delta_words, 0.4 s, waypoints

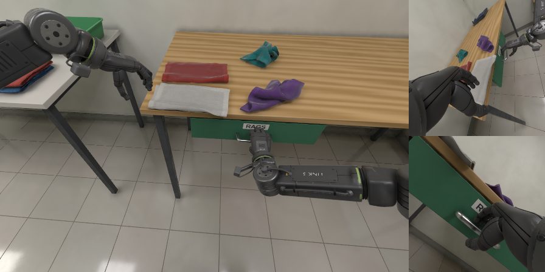R 172 523 441, 4 74 67, 5 -67 74, 38, tips 12 14 105, 18 65 105, 3 65 105, -10 65 102, -23 67 92. L -177 294 421, 7 100 5, -80 8 -59, 49, tips 12 -9 105, 18 -70 106, 4 -71 105, -10 -71 102, -23 -72 92. Base. Head 4 48. Camera 1224, 0 75 67, 100 0 0

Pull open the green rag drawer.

R right 0 close 19t500511500i500491500m500491500r500491500l500493500 L right 0 close 1t500500500i500500500m500500500r500500500l500500500 B500500500 E500500
